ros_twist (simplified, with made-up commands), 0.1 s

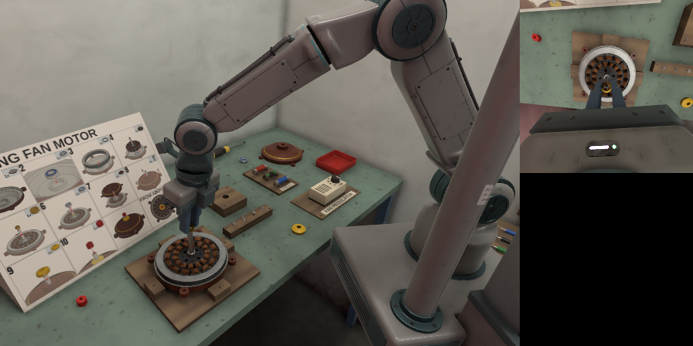R 141 554 142, 10 12 -99, 74 -68 -1, 17. Camera -415 515 590, 85 -16 -51, -16 -99 5

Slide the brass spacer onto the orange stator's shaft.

twist: {linear: {x: 0.001, y: -0.001, z: -0.086}, angular: {x: 0.00, y: 0.00, z: 0.00}}
gripper: {position: 0.000}
